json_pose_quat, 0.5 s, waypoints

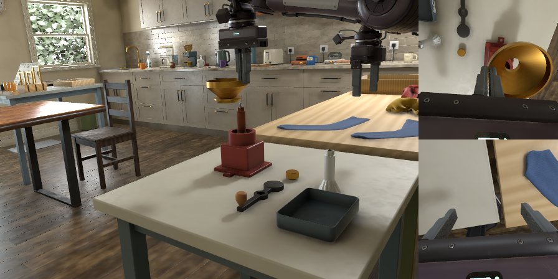R 417 -154 996, 0 0 -100, 0 -100 0, 110. L 580 186 1056, 0 0 -100, 99 11 0, 2. Base. Camera 21 873 1127, 69 -68 -24, -71 -70 -6
{"right": {"position": [0.417, -0.154, 0.996], "rotation": [0.000, -1.000, 0.000, 0.001], "gripper": 0.110}, "left": {"position": [0.580, 0.186, 1.056], "rotation": [0.002, 0.666, 0.746, -0.001], "gripper": 0.002}, "base": [0.000, 0.000, 0.000]}

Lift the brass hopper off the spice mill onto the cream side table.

{"right": {"position": [0.416, -0.153, 0.997], "rotation": [0.000, -1.000, 0.000, 0.000]}, "left": {"position": [0.572, 0.318, 0.946], "rotation": [0.003, 0.666, 0.746, 0.000], "gripper": 0.000}}
